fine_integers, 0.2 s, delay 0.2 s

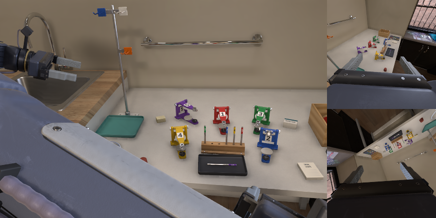R 337 -408 348, 67 53 -53, -46 85 27, 110. L 237 317 357, 89 -31 -34, -33 -94 -1, 110. Camera 111 -533 615, 40 80 -45, 88 -47 -7
33740,-40794,34776,-3776,21493,5742,11000,23693,31717,35749,23924,-4150,16913,11000

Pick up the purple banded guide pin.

34667,-39344,34226,-4644,21490,5686,7000,25422,31919,34466,24199,-3949,16749,7000
